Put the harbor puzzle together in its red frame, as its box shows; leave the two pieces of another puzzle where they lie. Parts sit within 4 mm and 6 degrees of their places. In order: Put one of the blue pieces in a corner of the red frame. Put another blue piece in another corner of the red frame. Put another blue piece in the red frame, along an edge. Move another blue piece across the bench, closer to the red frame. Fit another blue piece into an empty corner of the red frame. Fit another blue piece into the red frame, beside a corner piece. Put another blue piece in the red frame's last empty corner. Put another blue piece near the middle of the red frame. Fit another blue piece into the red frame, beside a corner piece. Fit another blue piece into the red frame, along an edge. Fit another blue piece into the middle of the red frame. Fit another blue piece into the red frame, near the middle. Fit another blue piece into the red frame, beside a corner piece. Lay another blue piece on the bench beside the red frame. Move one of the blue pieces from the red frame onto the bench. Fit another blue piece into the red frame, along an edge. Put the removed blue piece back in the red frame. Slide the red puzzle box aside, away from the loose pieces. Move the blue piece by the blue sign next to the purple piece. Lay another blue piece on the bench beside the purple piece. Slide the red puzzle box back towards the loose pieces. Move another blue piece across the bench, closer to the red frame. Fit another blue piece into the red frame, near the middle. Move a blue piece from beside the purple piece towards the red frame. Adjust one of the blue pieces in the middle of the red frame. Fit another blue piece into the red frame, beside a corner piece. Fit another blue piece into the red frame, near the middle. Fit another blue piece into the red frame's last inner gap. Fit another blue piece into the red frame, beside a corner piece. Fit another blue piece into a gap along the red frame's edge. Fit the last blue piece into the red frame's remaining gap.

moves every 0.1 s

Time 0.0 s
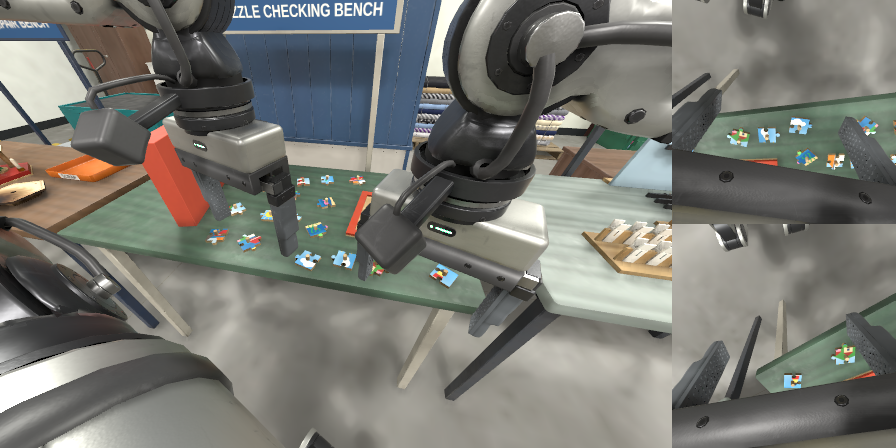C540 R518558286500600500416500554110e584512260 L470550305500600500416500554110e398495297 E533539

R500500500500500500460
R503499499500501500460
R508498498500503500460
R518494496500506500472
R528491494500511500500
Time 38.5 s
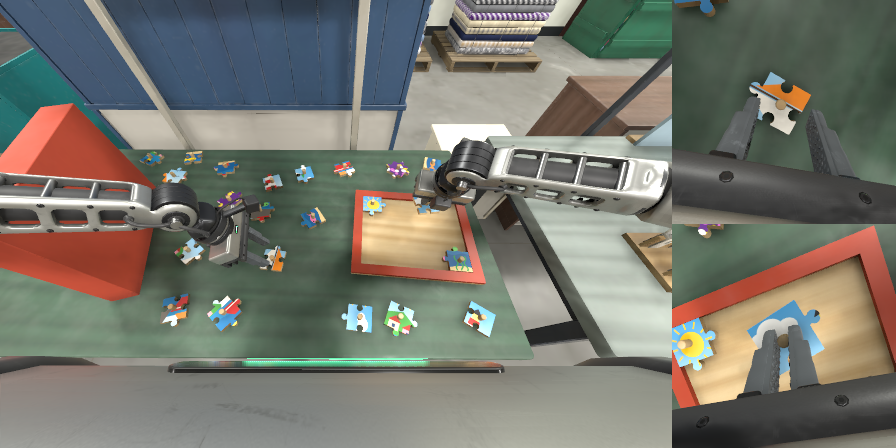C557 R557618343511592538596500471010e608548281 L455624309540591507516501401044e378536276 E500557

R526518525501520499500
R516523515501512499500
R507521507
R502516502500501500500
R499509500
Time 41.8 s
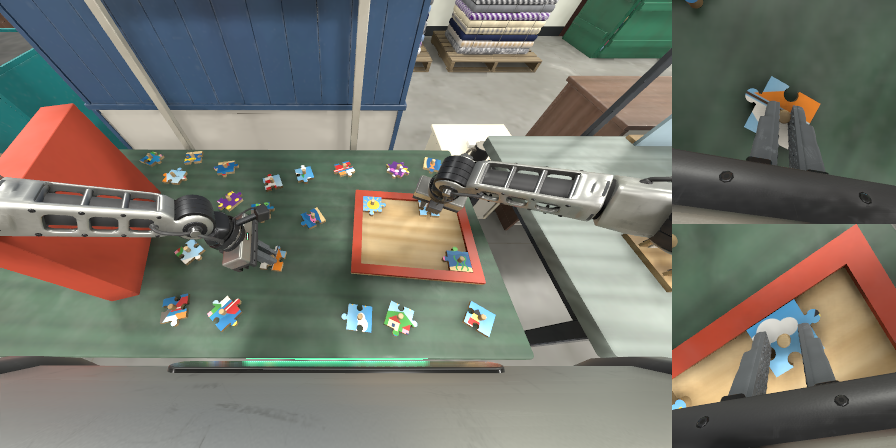C557 R563631349518591537590500456027e603555283 L457633309540591506516500401010e382541280 E500557

R500486499500498500517 L500487500
R501477495500491500500 L502477501
R502471489500481500500 L506470502e498484500
R503474480500470501500e527476475 L515469505
R504482472500461500500 L524474507
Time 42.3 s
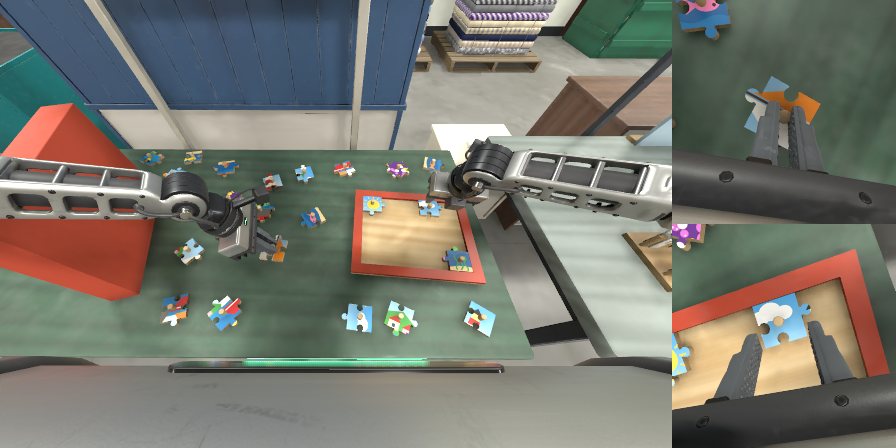C557 R564619343505591541599500488044e611547277 L461620311540591507516500401010e381535280 E500557

R505490468500456500500 L533482509
R504494468499454500500 L539489511500499500500
R504496471500455500500e516483469 L544493514
R503497473500457500500e511485476 L548494515500499500500
R504498474500458500500 L550494515
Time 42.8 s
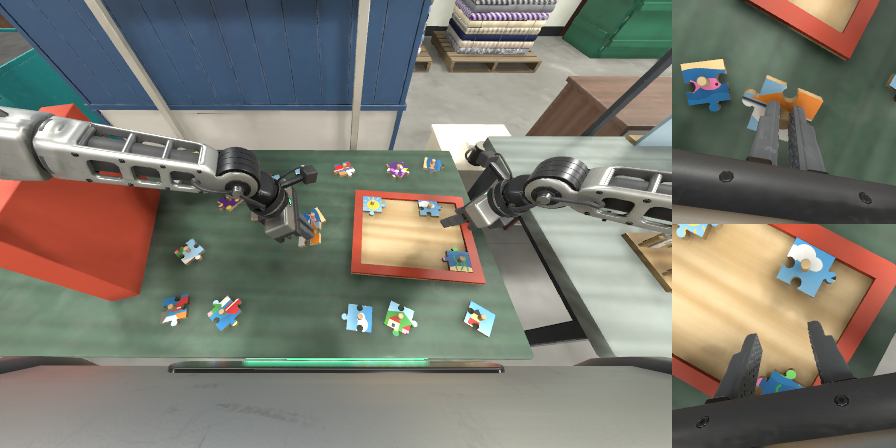C557 R566616327474591532577500563044e622538259 L484614318540591507517500401010e396535295 E500557

R504498475500458500500 L550495514
R504499475500457500500 L551497515500499500500
R503499475500455500500 L554499516e549505521
R504500473500453500500 L556501517501499500500e554505518
R504500471500451500500 L559502517e555507513
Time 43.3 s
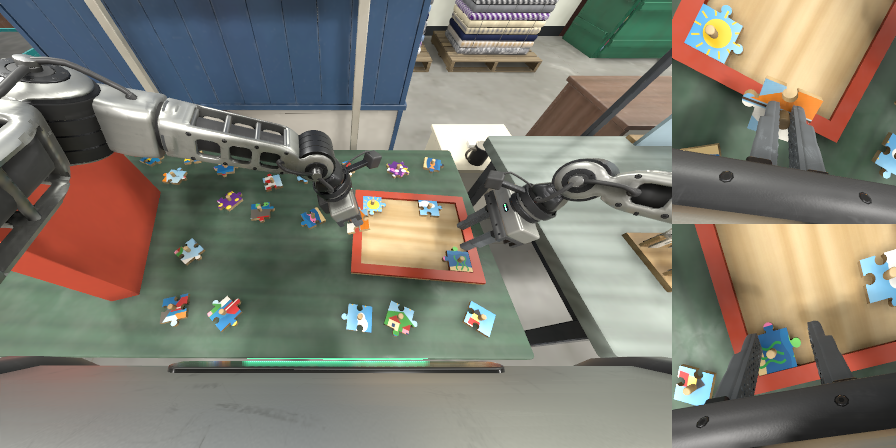C557 R568616314460591507516500599044e624536253 L509614325539592507518500402010e422538307 E500557

R504501471500450500500 L560504517501499499500e558511508
R504501471500450500500 L560506518500499499500
R506502470500450500500 L558508518500499500500
R506503469499450500500 L552510516501499500500
R506504468499450500500 L543513513
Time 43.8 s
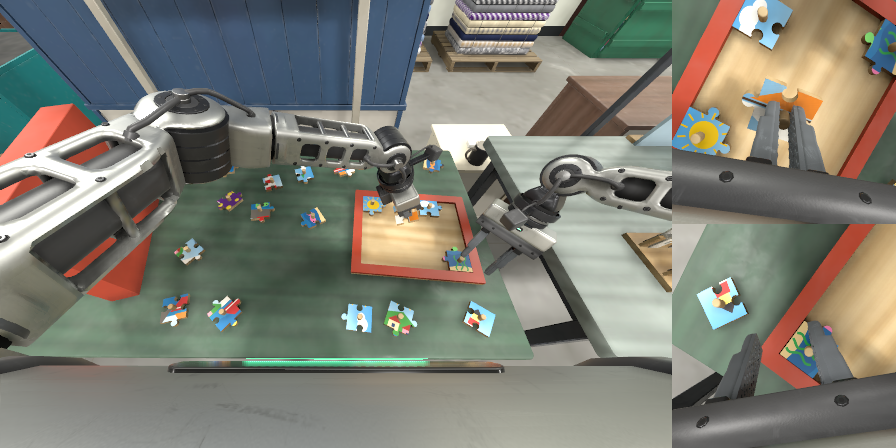C557 R571617297473591470426500567044e622538257 L543618334539592507520499402010e453545308 E500557

R506505466500450500500 L530518510
R507506464500451500500e499499504 L518523507
R508508463500454500500 L507522504
R507511465500459500500 L501516502
R505513474500473500500 L499508501
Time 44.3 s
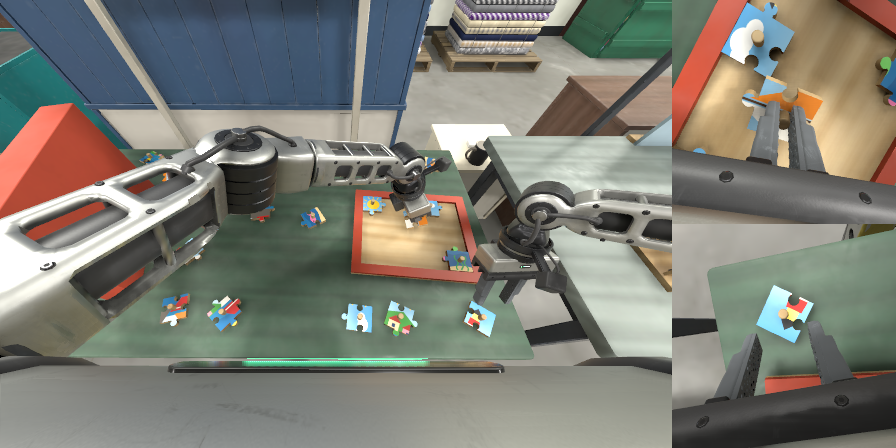C557 R575621278504591460400500491044e622538258 L550627336540591508520500402010e467553302 E500557

R502512487500487500500 L500504501
R501507496
L500500500
R500500500500500500500
hold
hold
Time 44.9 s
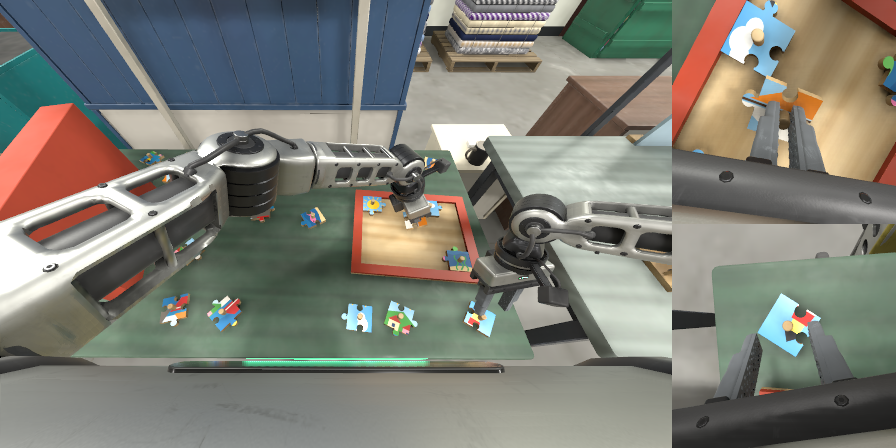C557 R575624276506592460401500484044e622539258 L550628336540591508520500402010e467553301 E500557

L499496501499501503500
L499492500498502507500
L500490500498503510500
L502492498499504509500e521500490
L501495499500502506500e512514489
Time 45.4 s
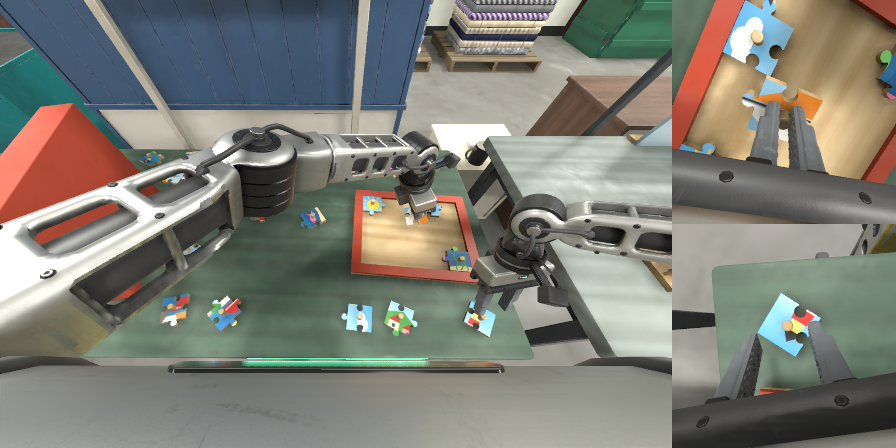C557 R575624276506591460401500484044e622539259 L549624337530595505517500401010e474551299 E500557

L498499500500500503500e504515493
hold
hold
hold
L496498498
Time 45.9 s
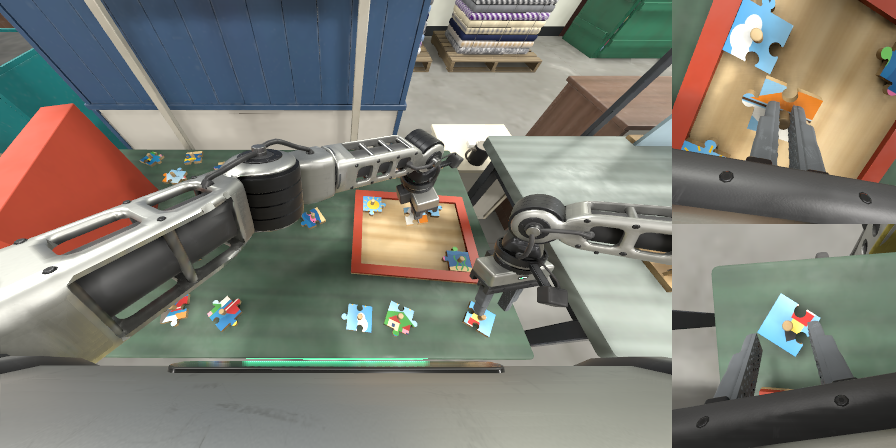C557 R575624276506591460401500484044e622540259 L549624336526596505516500401010e475555297 E500557

L489494496
L477490494
L467487490499500501500
L455487486499500503500
L446487483498500505500
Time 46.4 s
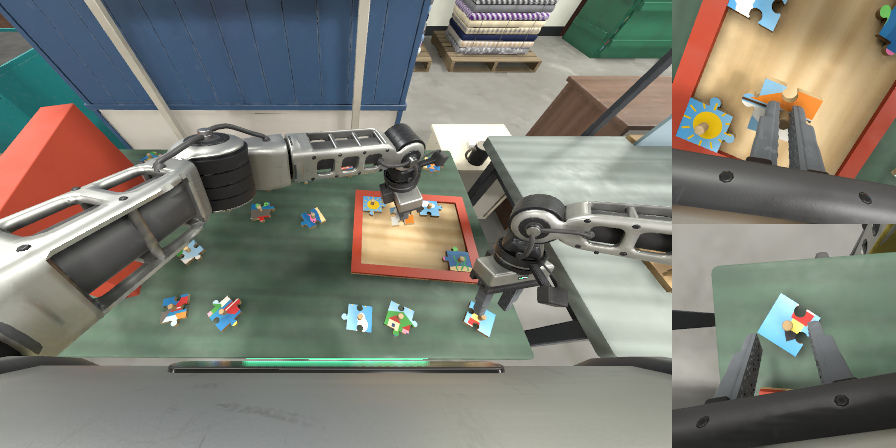C557 R575624276506591460401500484044e622539258 L536619332525597505516501401010e455554305 E500557

L441490481498500507500
L440493480498500509500
L440498480498500510500
L440501481497500509500
L442505482497500509500
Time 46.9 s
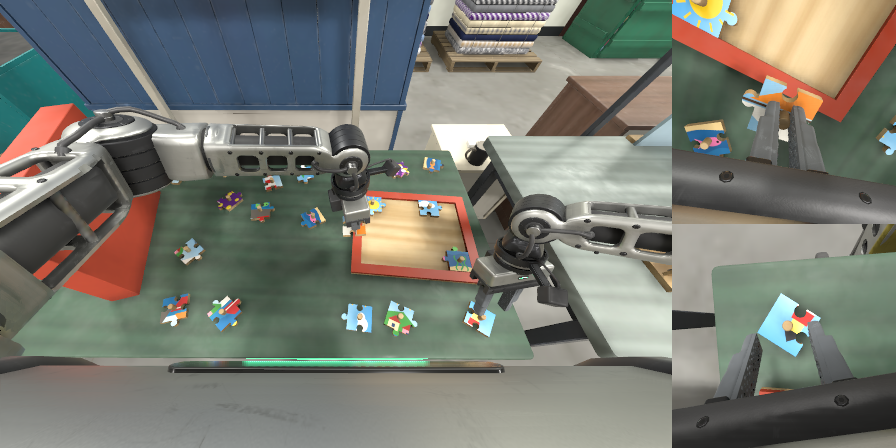C557 R575624276506591460401500484044e622539259 L507615323512599503516501401010e428551306 E500557

L447508483498500508500
L457512486499500506500
L468516489499500504500
L479523493499500503500
L488528496499500502500
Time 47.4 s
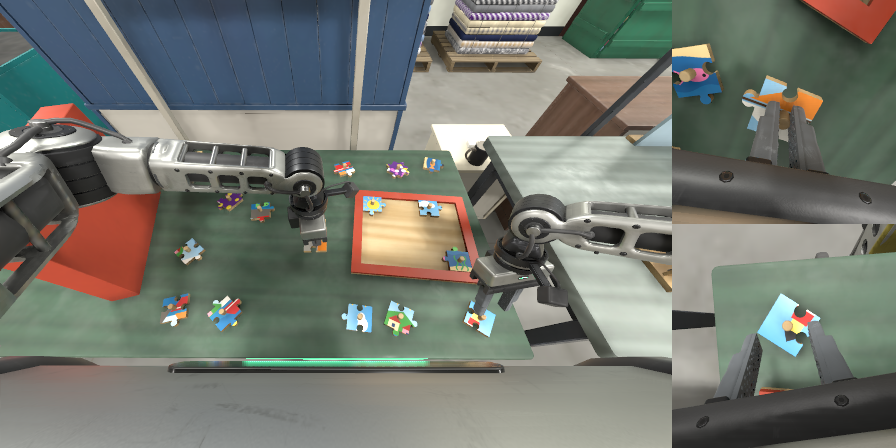C557 R575624276506591460401500484044e622540259 L485621316502600500516500401010e414552302 E500557

L494524498
L499516500
L500508500
L500503500
hold
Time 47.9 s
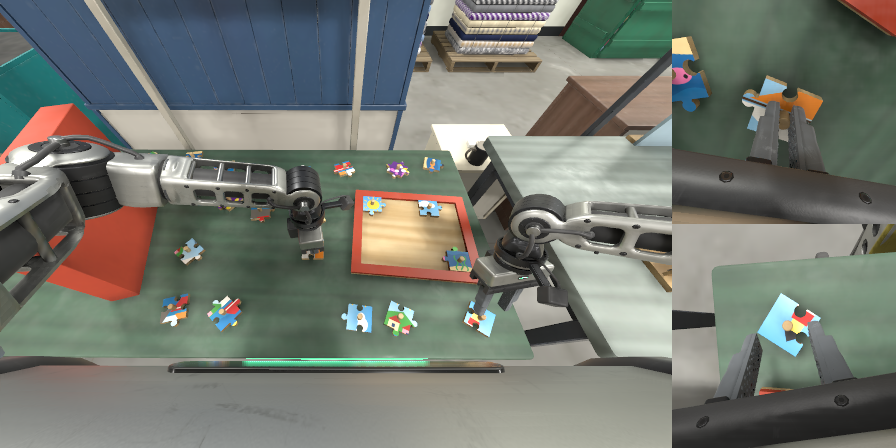C557 R575624276506591460401500484044e622539259 L482631315501600500516500401010e414555301 E500557

hold
L500504500
L500508500
L500509500
L500507500
L500505500
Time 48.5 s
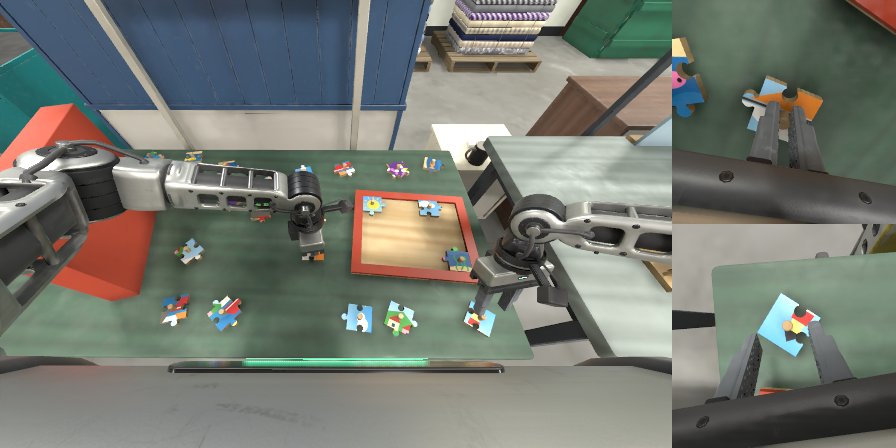C557 R575624276506591460401500484044e622539259 L482634315501600500516500401010e415557300 E500557

L500503500
hold
hold
R500504498500500500489
R499509497
R499516495
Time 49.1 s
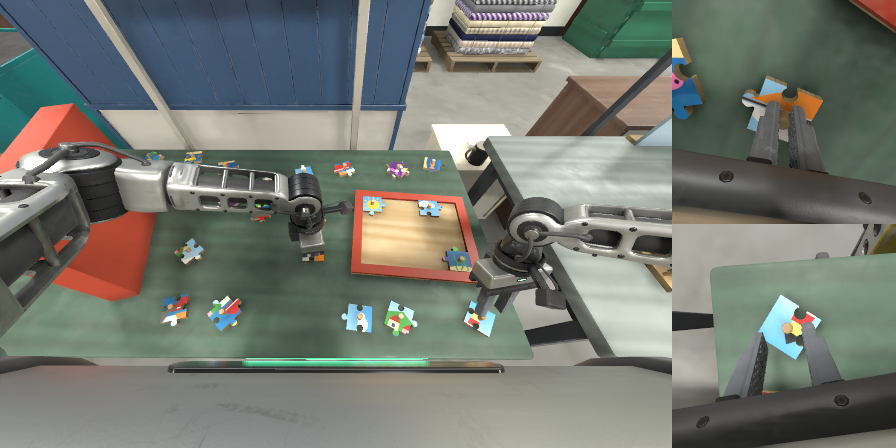C557 R575625276506591460401500484033e622540259 L482635315501600500516500401010e415557300 E500557

R499520494
R500518494
R500512496
R500506498500500500500
hold
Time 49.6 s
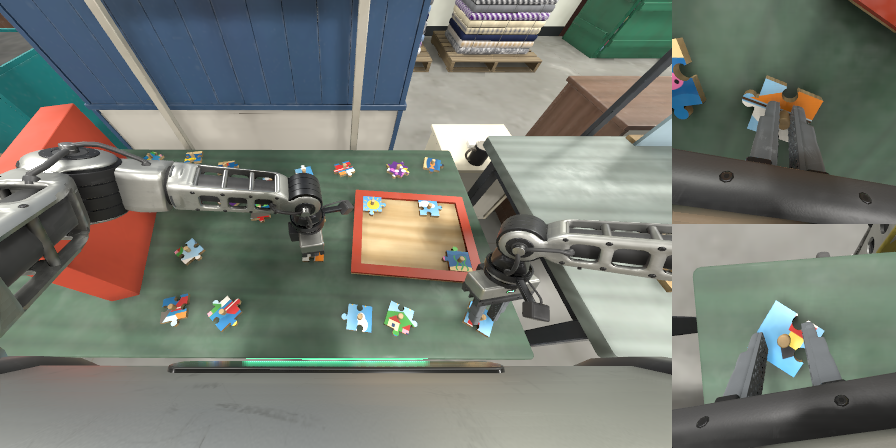C557 R575633273506591460401500484033e621543260 L482635315501600500516500401010e415557300 E500557

hold
R500500500500500500489
hold
hold
hold
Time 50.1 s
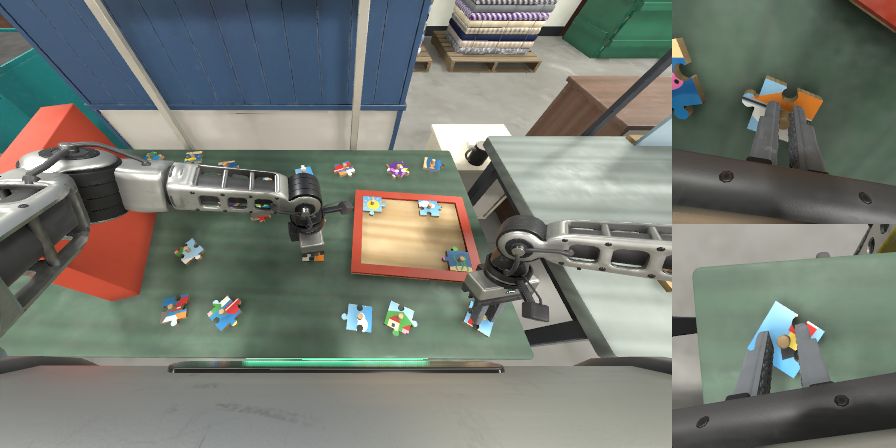C557 R575633273506591460401500484022e621543260 L482635315501600500516500401010e415557300 E500557

R500500500500500500478 L500500500500500500517
hold
hold
hold
hold
hold
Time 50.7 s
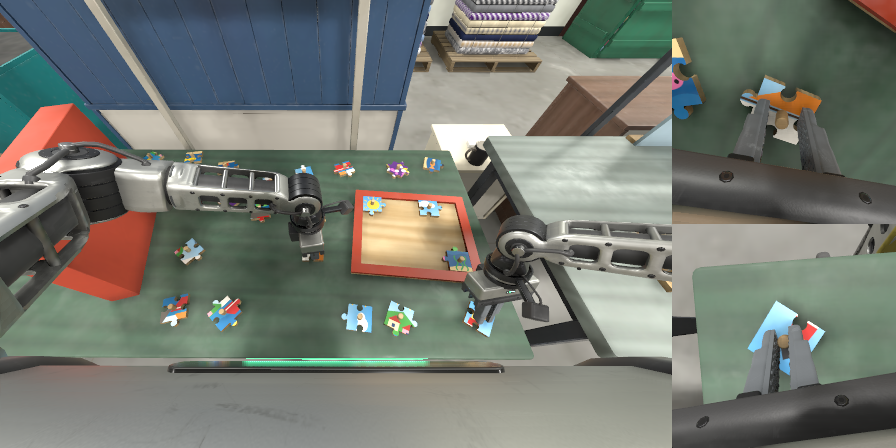C557 R575633273506591460401500484010e621543260 L482635315501600500516500401027e415557300 E500557

hold
hold
R501494501 L500495500
R501487501500502500500 L500488500500499500517
R500477503500514500500 L501479502501490497500
R499470506499527499500 L501474504502479494500
